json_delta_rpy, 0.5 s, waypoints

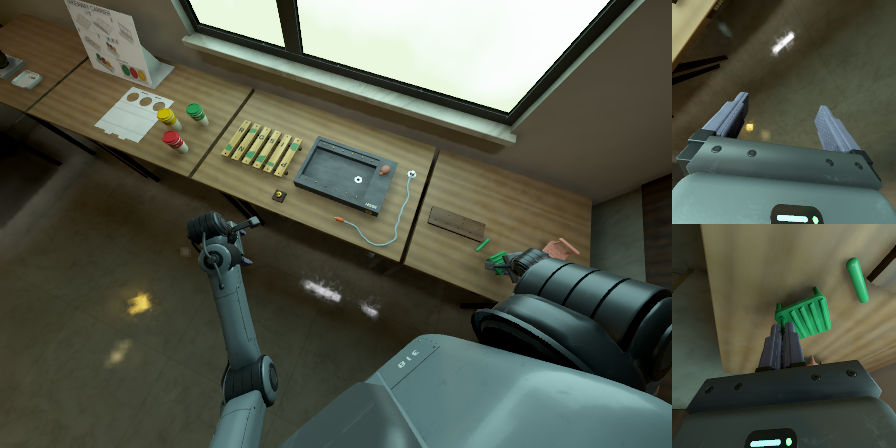R -64 -624 72, -16 -30 -94, 88 -47 0, 6. L 520 116 201, 0 -2 -100, -96 28 -1, 94. Base. Camera 204 -31 915, 28 -20 -94, -57 -82 0

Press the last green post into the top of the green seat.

{"right": {"position": {"x": 0.1, "y": 1.6, "z": -4.8}, "grip": 0.00}, "left": {"position": {"x": 0.0, "y": 0.2, "z": -0.3}}, "base": {"forward": -0.1, "left": -0.1, "turn_left": 0.0}}
